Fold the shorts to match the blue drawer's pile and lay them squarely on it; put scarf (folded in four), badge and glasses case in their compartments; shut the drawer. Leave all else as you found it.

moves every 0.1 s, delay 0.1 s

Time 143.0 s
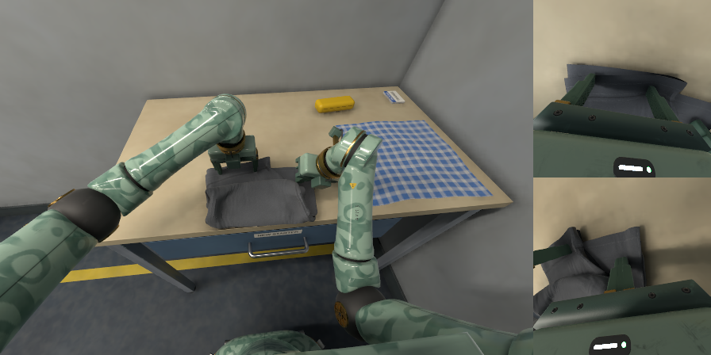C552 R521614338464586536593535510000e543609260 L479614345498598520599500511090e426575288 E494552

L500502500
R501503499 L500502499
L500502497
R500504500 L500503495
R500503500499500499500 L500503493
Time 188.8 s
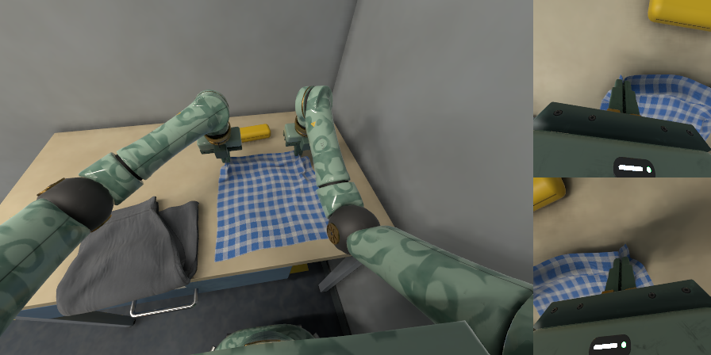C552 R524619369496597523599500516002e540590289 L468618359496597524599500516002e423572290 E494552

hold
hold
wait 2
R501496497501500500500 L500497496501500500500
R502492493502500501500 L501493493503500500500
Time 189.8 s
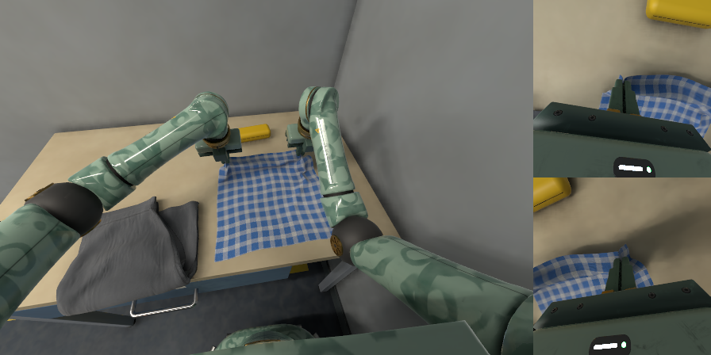C552 R525614364495595531599500516002e543596285 L468614353495595531599500516002e417573288 E494552

R503487486505500501500 L502488487506500501500
R503488487507500501500 L502488487507500501500
R502488486507500501500 L502488486507500501500
R502488486507500501500e506511486 L502489485507500502500
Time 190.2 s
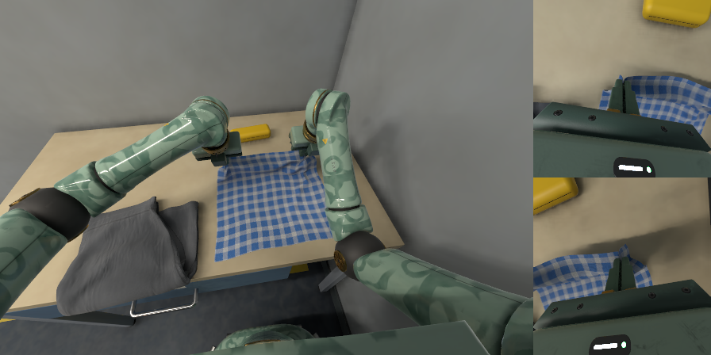C552 R526609359493591540599500516002e545600279 L469609348494591541599499516002e413573286 E494552

R502489485508500501500e506511485 L502489486507499502500
R502489486508500501500 L503489486507499501500
R502490488506501501500 L502491488506500501500
R501493491504500501500 L501493491504500501500
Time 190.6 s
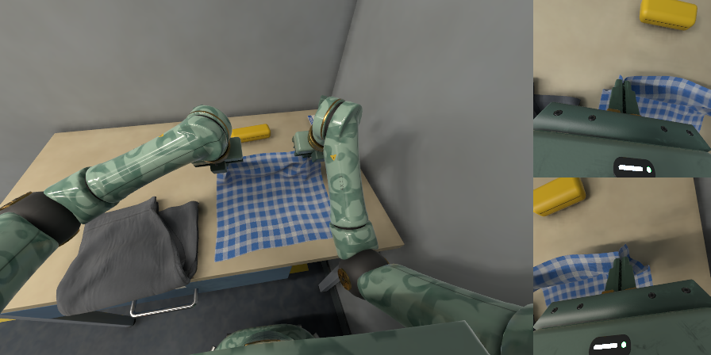C552 R527604353492586550599500516002e546605273 L470604342492586550599499516002e410574285 E494552

R501497495 L500496496502500501500
R501499499501500500500
R500499500 L500500500
hold
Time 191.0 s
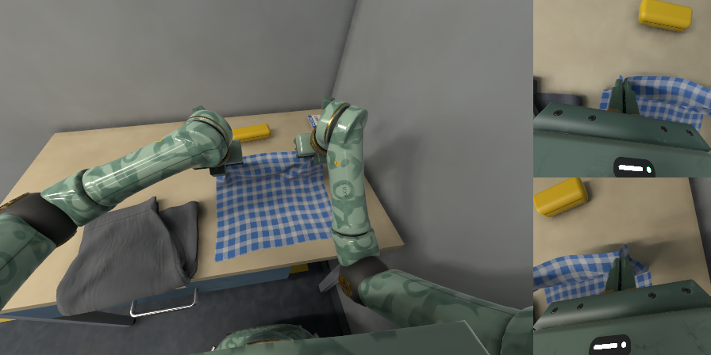C552 R527603352491585552599500516002e546605272 L470604341492585551599500516002e410574285 E494552

hold
B499500500
B490500500
B476499500
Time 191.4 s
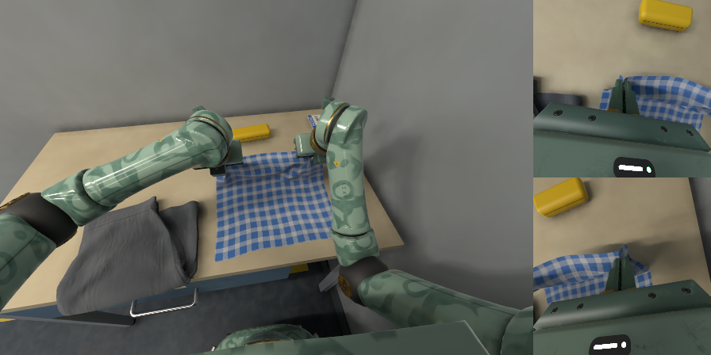C552 R527604351492585551599500516002e546605271 L470604341492586551599500516002e410574284 E494552

B461498500
B452497500
B451497501
B460498501
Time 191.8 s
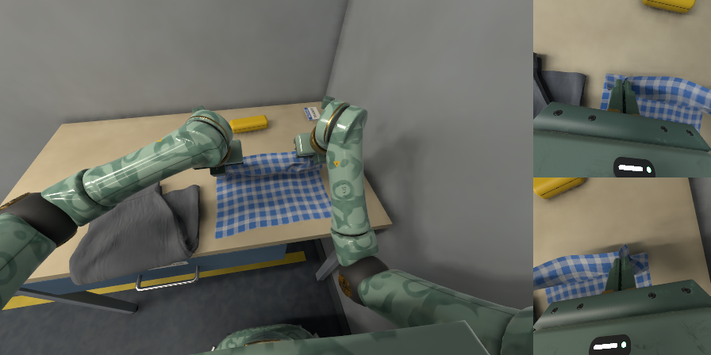C551 R527603352491585552599500516002e546605272 L470603341492585552599500516002e410574285 E494552

B475499500
hold
hold
hold
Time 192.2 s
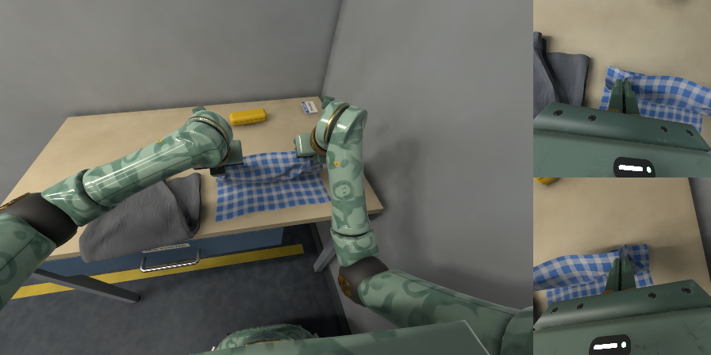C552 R527603352491585552599500516002e546605272 L470604341492585551599500516002e410574285 E494552

hold
hold
hold
hold
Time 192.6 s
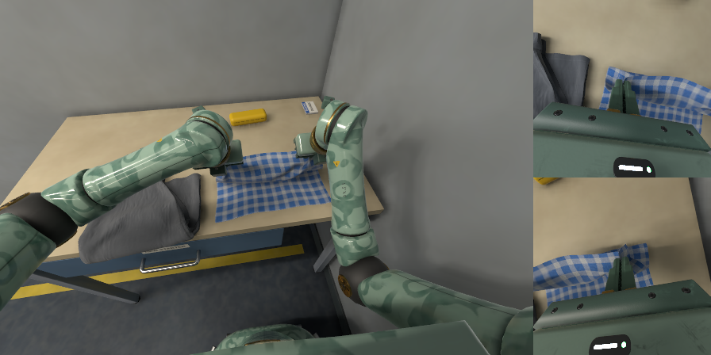C552 R527603352492585552599500516002e546605272 L470604341492585551599500516002e410574285 E494552

hold
hold
hold
hold
R501502498502499500500 L500501497503500501500
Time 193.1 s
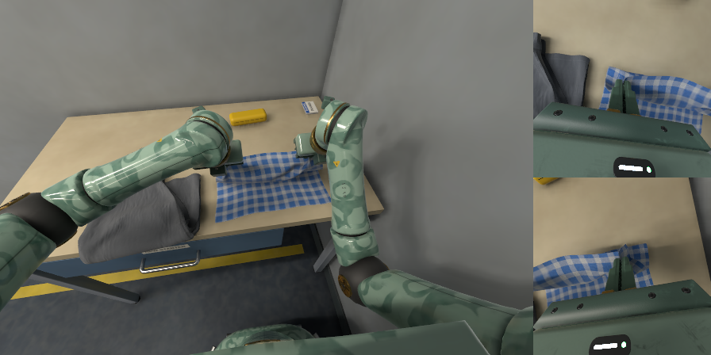C552 R527603352492585552599500516002e546605272 L470604341492585551599500516002e410574285 E494552

R501504495505498499500 L501504495505500501500
R501506492508498499500 L501506492508500501500
R502507491510497499500 L501508490510500502500
R503508491511497498500e499512466 L502509489511500502500
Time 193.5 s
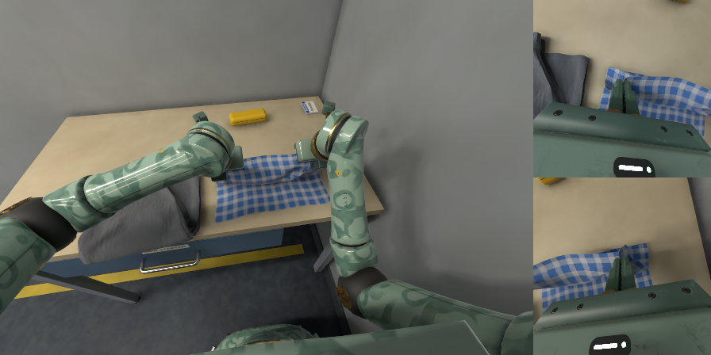C552 R528606350491581558598498519002e545609262 L471606339490580559599500516002e409577282 E494552

R502508491511497498500e508512468 L503509489511500502500
R502508491511497499500e516511469 L502508489511500502500
R502509490511496499500e514509468 L501508490511500502500
R501509490511496498500e509507466 L502509490510500501500
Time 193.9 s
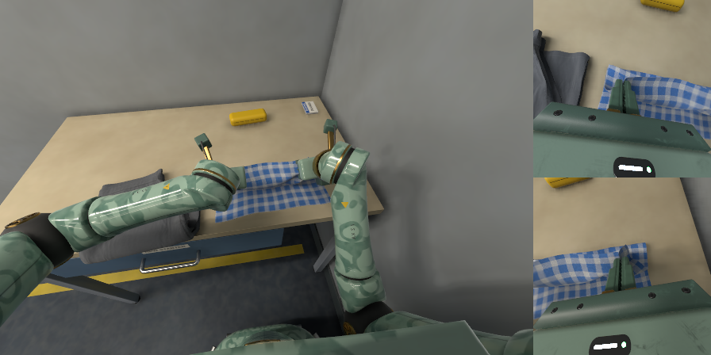C552 R529609346489570570597493522002e549614249 L471609334488569571599500516002e408582278 E494552

R502510490511497498500e513506467 L502510489510500501500
R502510490511497498500e514504467 L502511489510500502500
R501510490510497498500e511502467 L502510490509500502500
R501510490510497497500 L502510490509500502500
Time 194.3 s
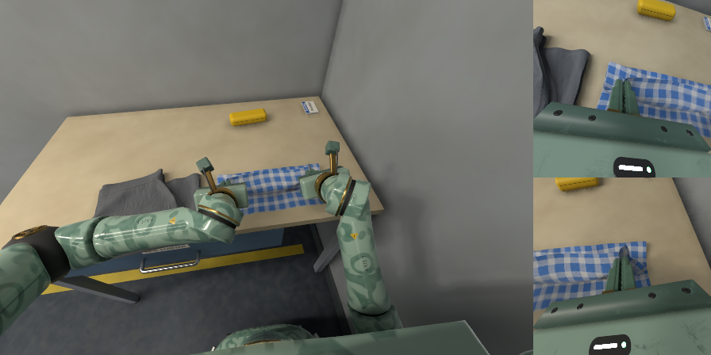C552 R530614342487559580596486525002e554615235 L472614330487558580599500516002e408587274 E494552

R501511490511497497500 L501511490509500502500
R502511489510498498500 L501511490509500501500
R502510489510498498500 L502510490509500501500
R502510489509498499500 L502511489508500502500
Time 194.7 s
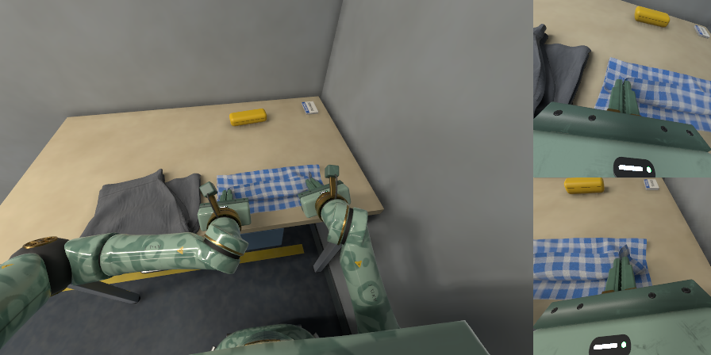C552 R530618337486547587594479526002e557615222 L473618326486546587599500516002e409590270 E494552

R502510488508499501500 L502510489507500502500
R502508490506500501500 L501508491506500501500
R501506493504500501500 L500506493504500500500
R500504497502500500500 L500504496502500500500
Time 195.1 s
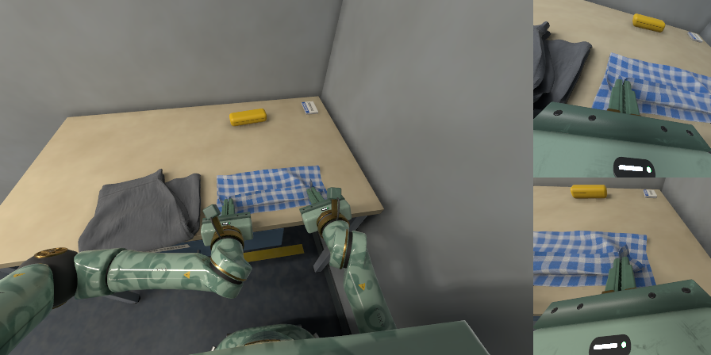C552 R531622333485538591594477525002e559613213 L474622322485537592599500516002e410594268 E494552

R500501499
hold
hold
hold
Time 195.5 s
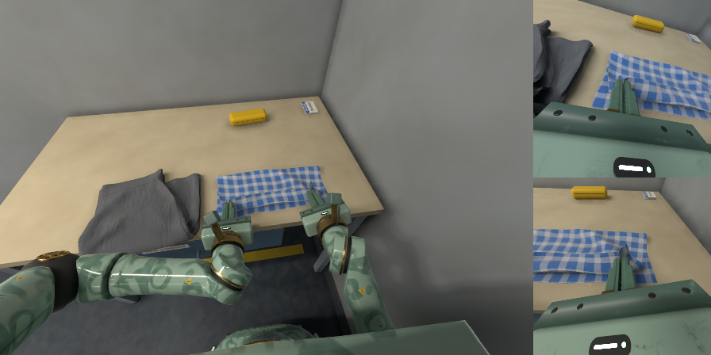C552 R531623333485537592594477525002e559612213 L474623321485536592599500516002e410594267 E494552

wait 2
L500499501
hold
L500500500
hold
R500499500 L500499500e500498503
R500495502501500499500 L499495502501500500500e500497504
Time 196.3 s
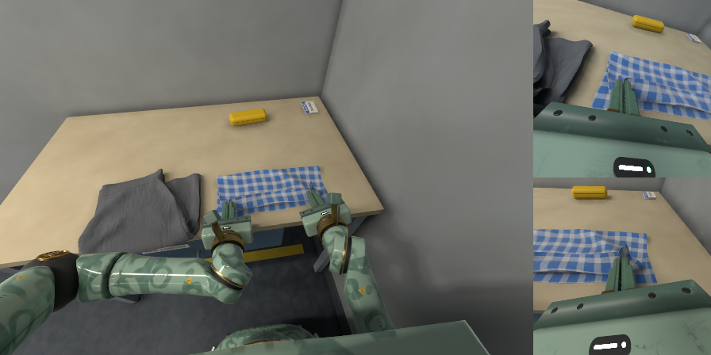C552 R531623333485537592594477525002e559613213 L474623321485536592599500516002e410593268 E494552

R501491504502499498500 L499491504e499496504
R501487507503499497500 L498486506502500501500e498495504
R501483509504499496500 L497483508503500501500e498494505
R500482511504498495500 L497483509503500500500e497494505
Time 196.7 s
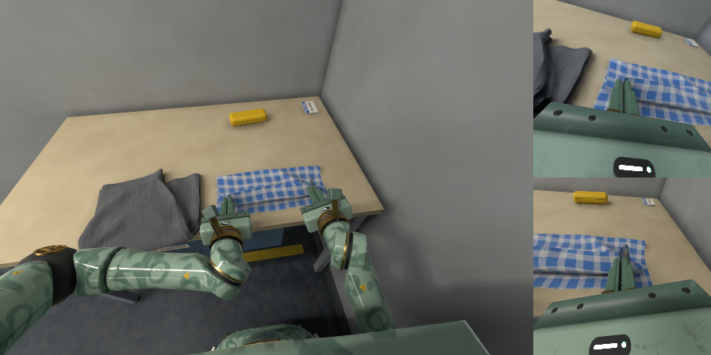C552 R531618335485533593593472525002e559613216 L473618324485533593599500516002e409591270 E494552

R500483511504498495500 L497483511504500500500e498494506
R500483512506498495500 L497483512505499501500e499493507
R499483513507499495500 L497483513506499501500
R499484514507499495500 L498484513506500501500
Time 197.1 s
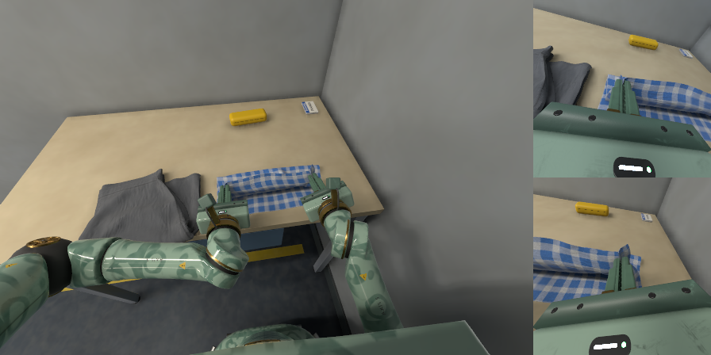C552 R531611341485527595590464525002e561615222 L472611329484527595599500516002e408588272 E494552

R498485514508499494500 L497485514506500501500
R498486514508498494500 L497485514507500502500
R498485514508498495500 L497485514507500502500
R499486514509499497500 L498486514509500502500
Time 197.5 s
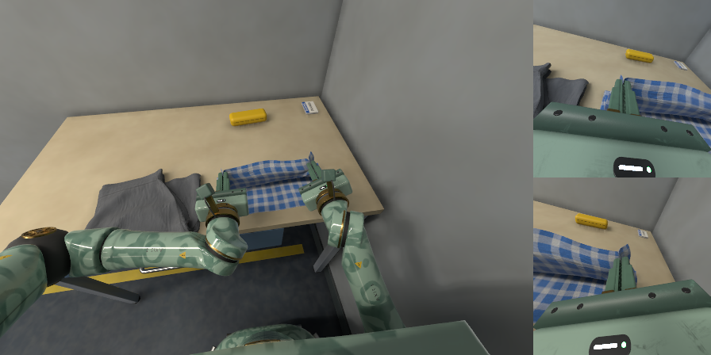C552 R530604347484517597586454522002e562615228 L471604335485518597599500516002e408585275 E494552

R499487514510500500500 L497487514510499502500e501492508
R499488514511501501500 L497487513511500502500
R499488513511501502500 L497488513511500502500
R499488513512500502500 L497488513512500502500
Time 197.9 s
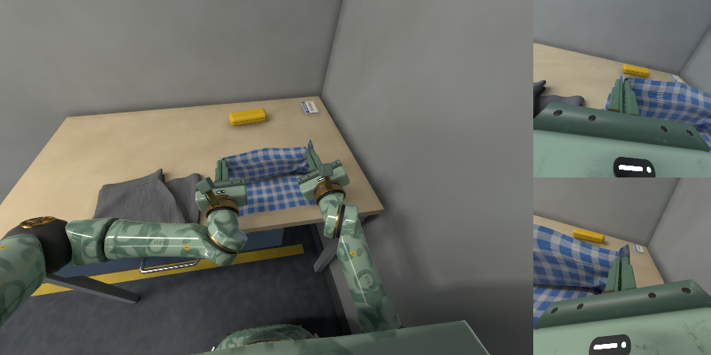C552 R529599353484502599587452515002e558616231 L470599341484502599599500516002e408582278 E494552

R499489513512500502500 L497489512511500502500
R499491510509500501500 L498490510509499502500
R500493507507501501500 L498492507507499501500
R500496504 L499496504
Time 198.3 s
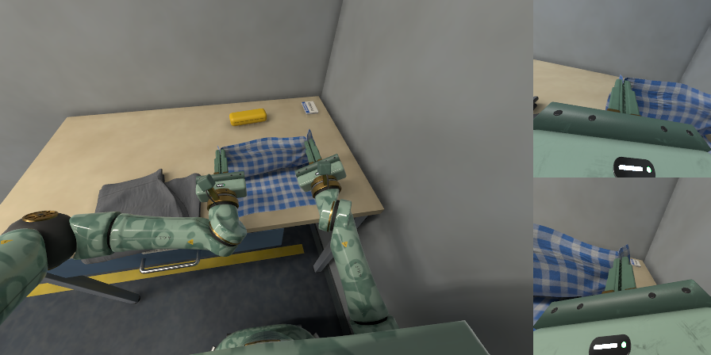C552 R528595357484488598588453508002e553615234 L469595346484488598599500516002e409581280 E494552

R501499501 L499499501502500500500
hold
hold
hold
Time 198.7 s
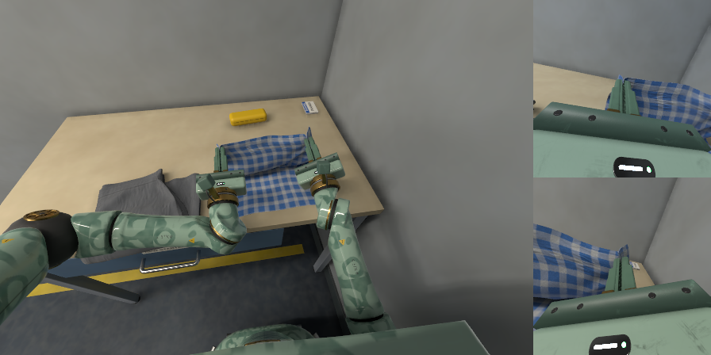C552 R528594358484487598588453508002e553615235 L469595346484487598599500516002e409581280 E494552

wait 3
R501503497498500500500 L500503497498500500500
R502507495495500499500 L500507495495500500500e499500499
R503511493493500499500 L500510492493499499500e499501498
R503513492491500499500 L500512491491499499500
R503514491490501499500 L501514490490499499500
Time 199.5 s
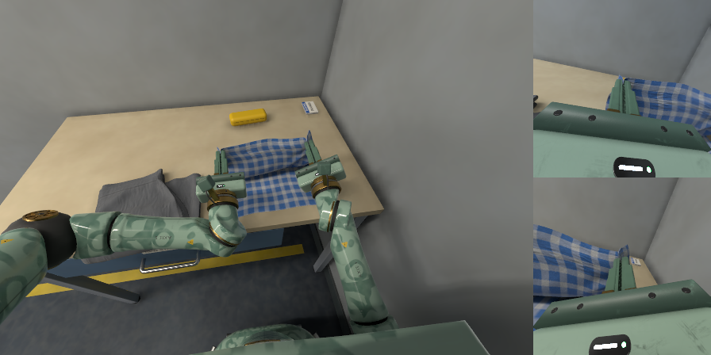C552 R528598356484494598587453512002e556616233 L469598344484494599599500516002e409581279 E494552

R503514490490501500500 L501514490490500499500
R503515490491501501500 L500514490491500498500
R503515489492501501500 L500514490493499499500
R503515489493501501500 L500514489494499499500
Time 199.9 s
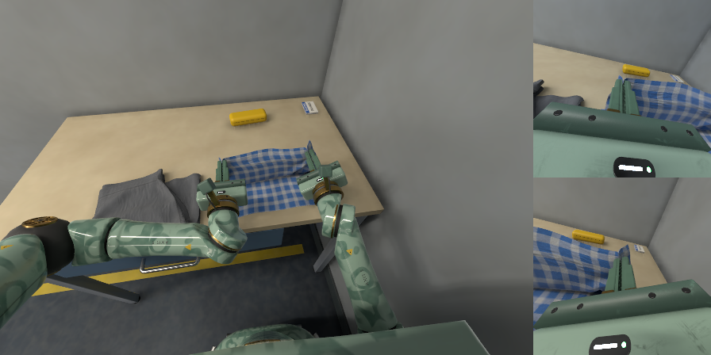C552 R529604352484507598588455517002e558616230 L470604340484508598599500516002e408584277 E494552

R503515489493500501500 L501515489493500499500
R502514489493500502500 L501515489493500499500e500504497
R502514489493501502500 L501514489494499499500
R503515489494501502500 L500514489495499500500
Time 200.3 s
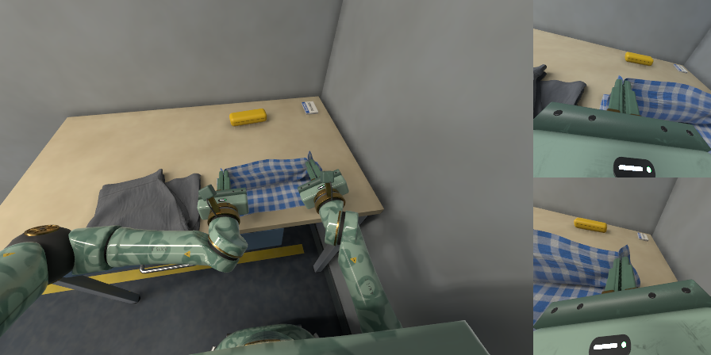C552 R530610348484517597589459522002e560615226 L471610336485517597599500516002e409586275 E494552

R503514490495501501500 L500514490496500500500
R503514490496501501500 L501514490496500500500
R502514489496501502500 L501514489496499500500
R502514489496501502500 L500513489497499500500
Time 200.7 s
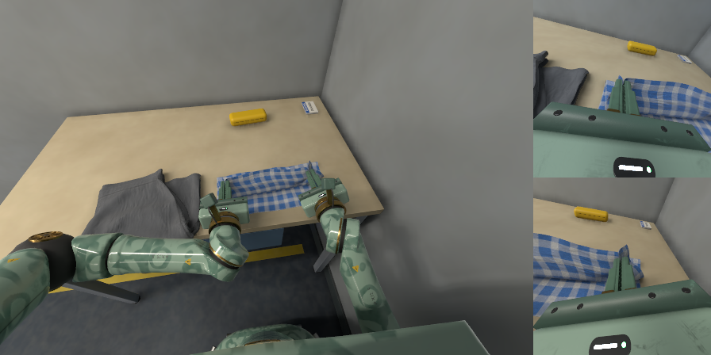C552 R531615344484523596590462523002e560615222 L471616331485523596599500516002e409589272 E494552

R503513489497501502500 L500513490498500499500
R503511491498501502500 L501511492498500500500
R502509493498501502500 L500508493e502502499
L500505496
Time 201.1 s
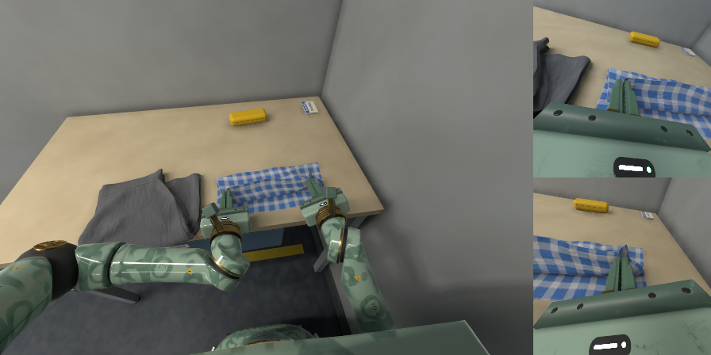C552 R531620340484526595591466524002e560614218 L472620328485527595599500516002e410591270 E494552

R501503498
hold
hold
hold
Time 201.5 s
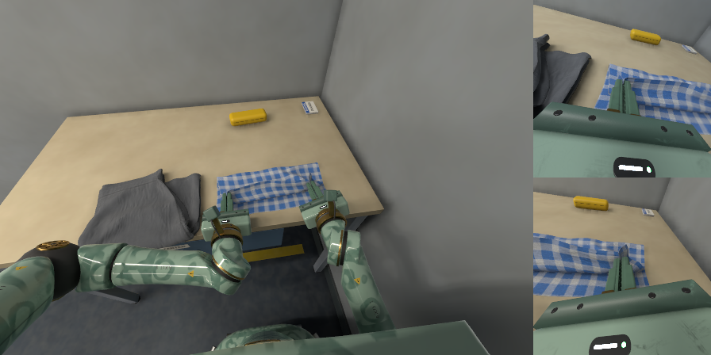C552 R531621339485527595591467524002e560614217 L472621327484527595599501516002e410591271 E494552

R500496502 L499496502
R500492505e504502508 L498492505
R499488508500500499500 L498487508500500499500
R499486510 L498485510
R499484512 L498484511
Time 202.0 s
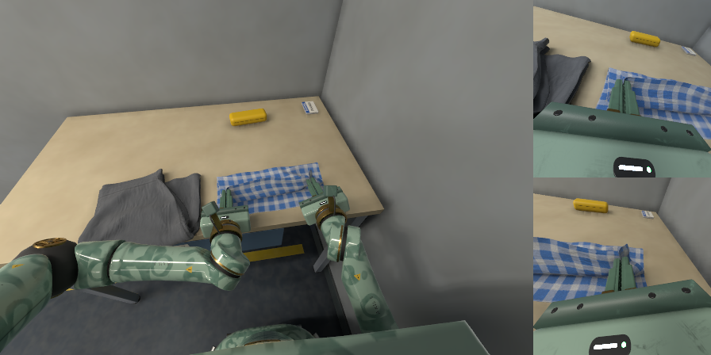C552 R531617342485527595591466524002e561615222 L472617330485527595599500516002e409589272 E494552

R499484512 L497484511
R499484513502500499500 L497484512502499500500
R499485514504500498500 L497484514504499501500e499490508
R499485515506500498500 L497485515505500501500e500489509
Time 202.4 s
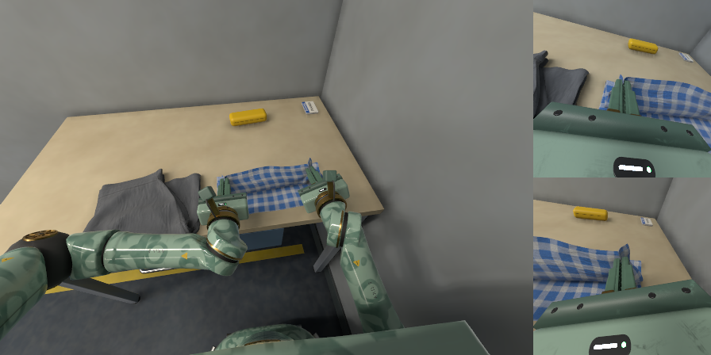C552 R530611347485525596591465524002e560615229 L471611335484525596599499516002e408585275 E494552

R498486515507500498500 L497486516506500501500e500490508
R498487516507500498500 L497486515507500501500e500492507
R499486516507500498500 L497486515507500502500e501492507
R499487516507500498500 L497486516507500502500e501492507
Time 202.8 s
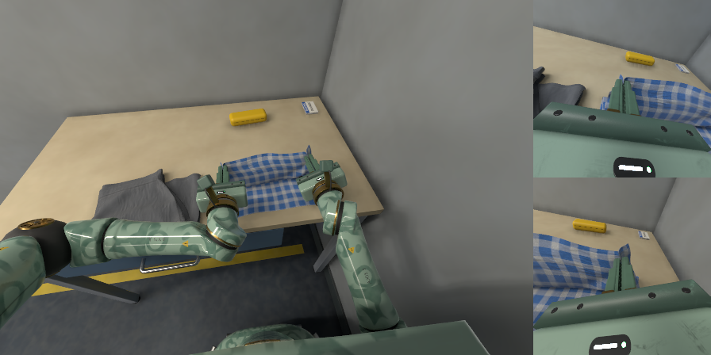C552 R529605354485516597589460521002e559616235 L470605341484516597599499516002e408581278 E494552

R499487517508500498500 L497487516507499501500e501492507
R498489517507500498500 L496489517506499501500
R498492518505500499500 L496491518505500501500
R499493519505500499500 L496492518505500501500
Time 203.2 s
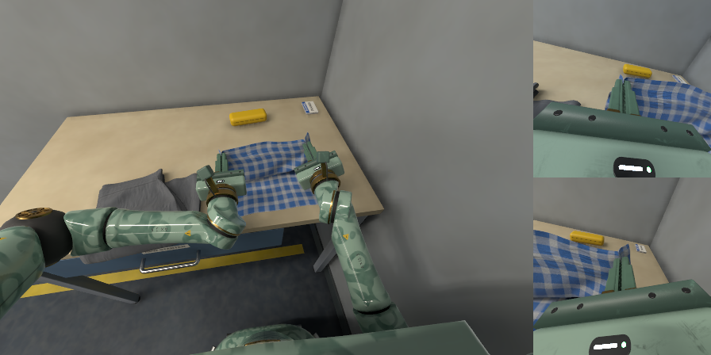C552 R527600361484506599588456517002e557615241 L468601349484507598599500516002e408578281 E494552

R499494519505500499500 L496494518505500501500
R498496518504500499500 L496495518504500501500
R498498517504501499500 L497495517504500501500e504492507
R499500512503501500500 L498498513503500500500e504494506
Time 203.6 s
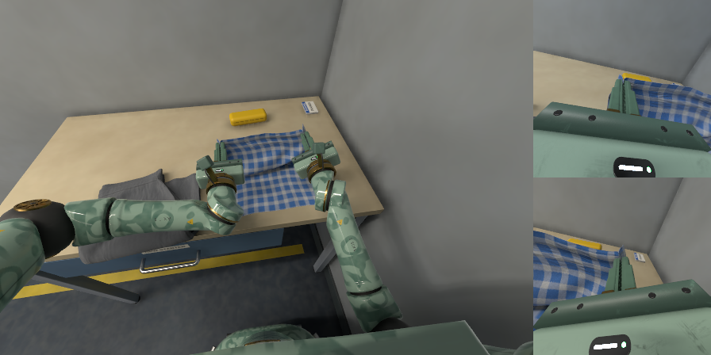C552 R526598369484500599588454514002e555614248 L467598357484501599599500516002e410575284 E494552

R500502505 L499501508502500500500
R502506496498500500500 L499505499499500500500
R502509489494500501500 L500508492496499500500
R503510485492500501500 L501509487494499499500
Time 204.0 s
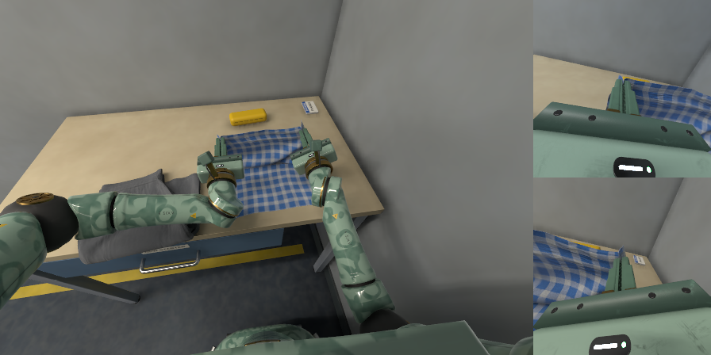C552 R526599370484500599588455514002e555615247 L467599358484500599599500516002e410575284 E494552

R503510482492501501500 L502509483493500499500
R503511481492501501500 L502509482492500499500
R503510481492501502500 L503510482493499499500e498505495
R504510481492501502500 L503510483493499499500
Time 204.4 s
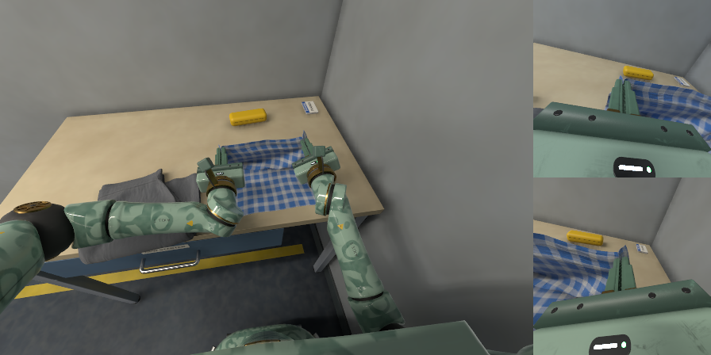C552 R527604363485512598589458519002e557615242 L468603352484511598599500516002e409578281 E494552

R504511481491501503500 L503510482493500499500
R503512482491501504500 L502511482492500499500
R503512482491501504500 L502511482492500499500
R503512482491502504500 L503511483493500499500
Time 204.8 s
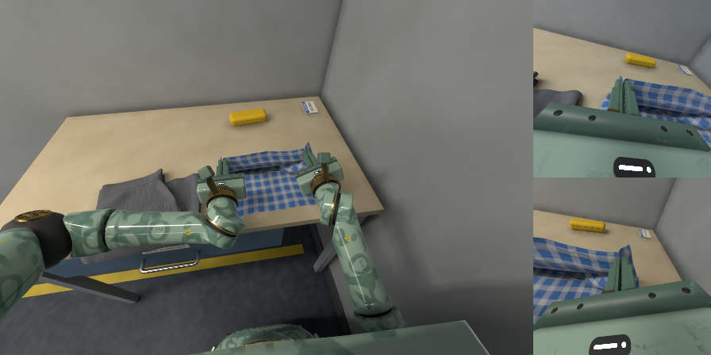C552 R529609356485523596591466523002e558616236 L469608344484522596599500516002e408581278 E494552

R503512483492502504500 L503511483493500499500e500506495
R503512483493501503500 L502512483494499499500e500506496
R502513484495501502500 L502512484495499499500
R502514485496501502500 L503513485495500499500
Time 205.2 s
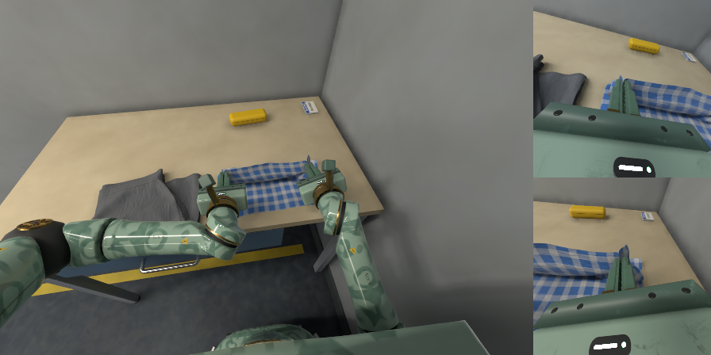C552 R530614348485533593593473525002e558616229 L470613337485532594599500516002e408584276 E494552

R503514485496501502500e504498485 L503513485496500499500
R503513485497501502500e505498485 L502514485497500500500
R502513485 L502513486497500500500
R502512485 L502513485
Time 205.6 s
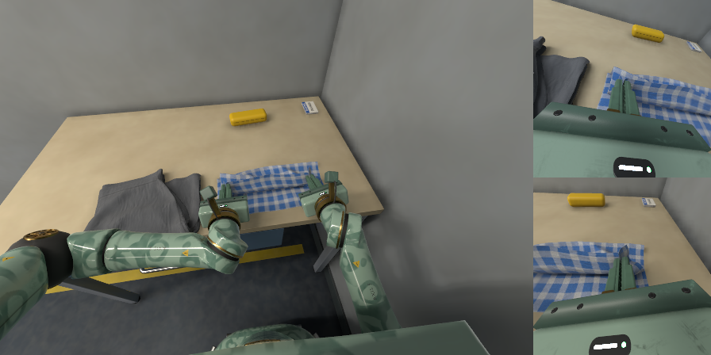C552 R531620342486537592594477524002e559615223 L471619331485537592599500516002e408588273 E494552

R502510486502500499500 L502512485501500500500
R502507487506499497500 L503510485505500501500
R502505488508498495500 L502507486507499501500
R502502490507497495500 L501504488507499501500
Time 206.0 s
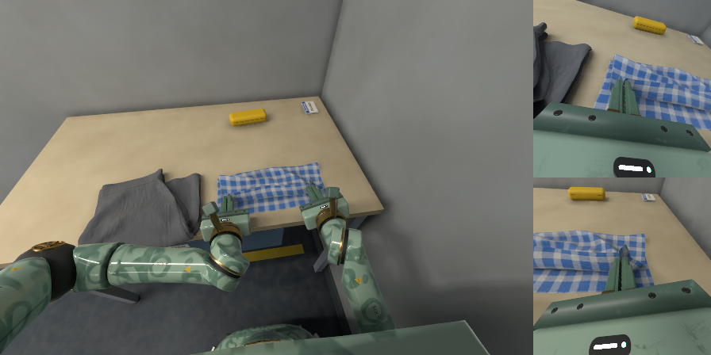C552 R532624336486533593593473524002e560613215 L472624324485534593599500516002e410593269 E494552

R501501493506498496500 L501502490506500501500e503505496
R500500496
R500500498 L500500498
hold
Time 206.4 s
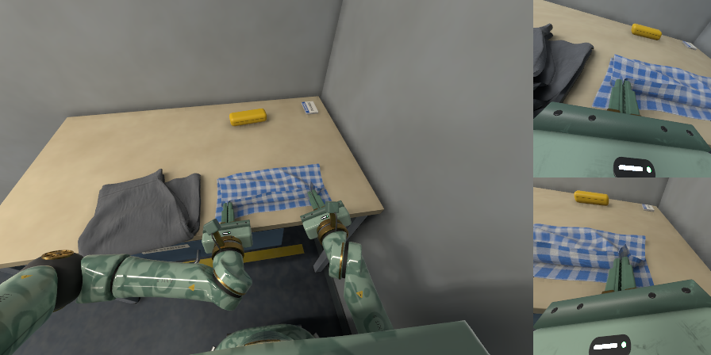C552 R532624334485527595591467524002e560612212 L473625321485527595599499516002e411594268 E494552

hold
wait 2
R500499498 L500500498501500501500
R501499496500500500514 L501500496501500501514
R501499492 L501500492
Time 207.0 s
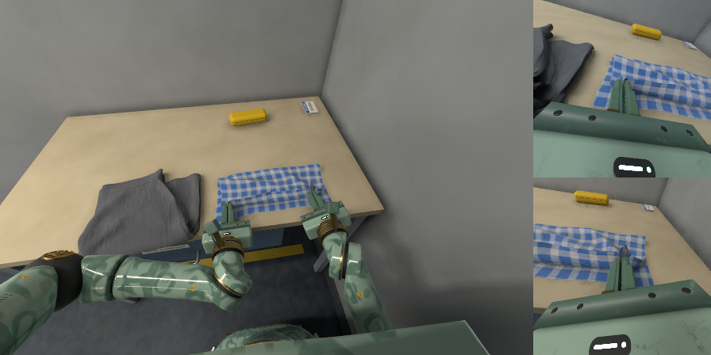C552 R532624333485527595591467524002e560612211 L473625321484527595599500516002e411595267 E494552

R502500489500500500522 L502499489500500500519
R502499486 L502498486499500500500
R502498485498500500504 L503498485498500500504
R502497485495500499500 L502497485495500500500
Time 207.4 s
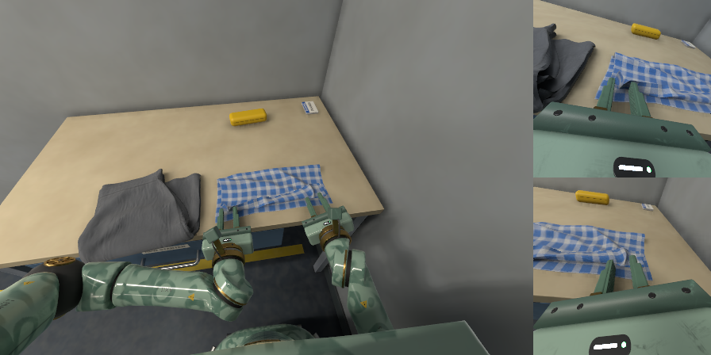C552 R533624328485528595591467524030e561610205 L474624316485528595599500516030e411597264 E494552

R502496486493500499500 L502497486493500499500e499503495
R501495490493500499500 L501496490494500499500
R501496494495500499500 L501495494495500499500
R500497497497500499500
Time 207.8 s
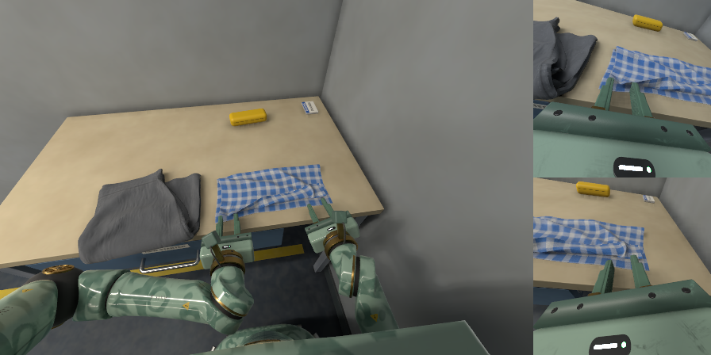C552 R534622323485536592591468527030e563609204 L475623311485536592599500516030e410598262 E494552

hold
hold
hold
hold
hold
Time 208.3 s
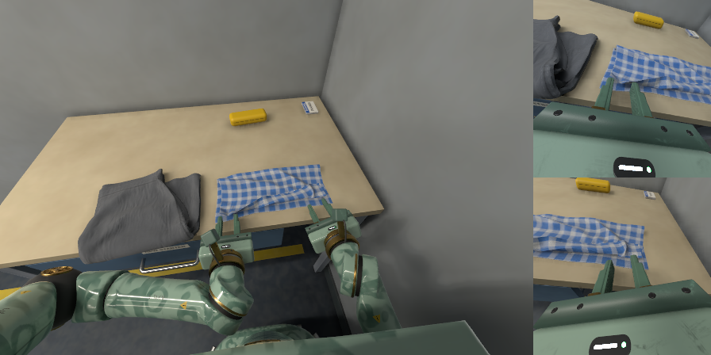C552 R534622323486538591591468528030e563609204 L475622310485537592599500516030e410598262 E494552

R499494501497499499497 L497495500497500500500
R498488503493499498493 L493489501495500499500
R496481504490499497500 L489484502493500498500
R494478505487499496495 L487481503491500498500
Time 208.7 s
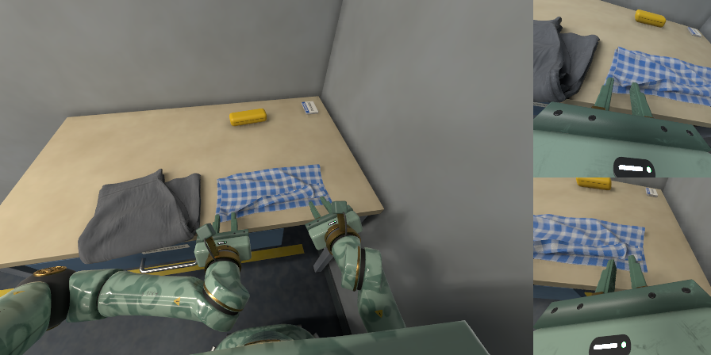C552 R533618324486546588589468531023e564611210 L472619311486544589599500516030e407597261 E494552

R490480505486498495500 L485480504490500499500e487491502
R487484505486497494496 L485480504490500499503e488491502
R484490504486496494500 L483481504491500498500e487491500
R481494504486496495496 L482482504492499498505e486491499
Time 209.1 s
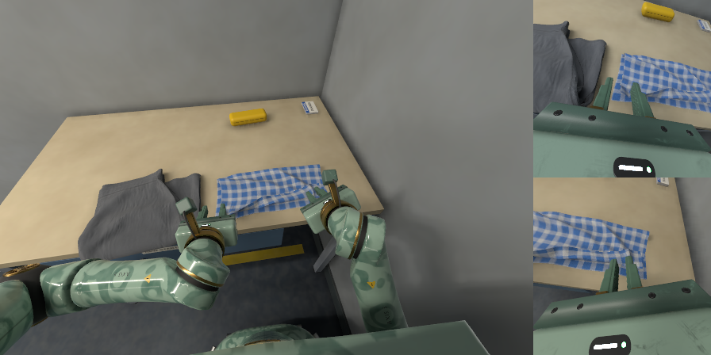C552 R528611326487564576585468542014e558615228 L465610312487557581599500516033e401593262 E494552

R478496504486496495500 L480484505493500499500e485489500
R478497504487496494500 L479486505493500499505e483486500
R478498504487496494500 L477487505493500499500e481484499
R478497504486495494490 L477487505493500499505e480481499
